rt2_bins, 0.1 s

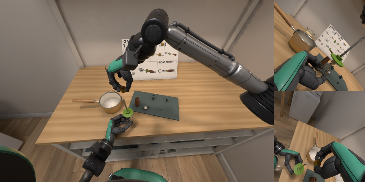R 373 108 264, 1 -4 -100, 21 98 -4, 15, tips 15 30 124, 24 60 126, 7 61 126, -10 43 56, -22 41 51. L 358 96 57, 62 -78 -12, -79 -62 -1, 21, tips 16 -26 124, 21 -61 125, 3 -63 126, -12 -55 121, -28 -59 109. Base. Head 9 41. Camera 119 13 521, 69 11 -72, 15 -99 -1

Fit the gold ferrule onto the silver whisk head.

0 121 127 127 126 129 129 253 128 128 128 128 128 128 128 128 128 128 128 128 128 128 128 128 128 128 128 128 128 239 128 128 128 128 128 128 128 128 128 128 128 128 128 128 128 128 128 128 128 128
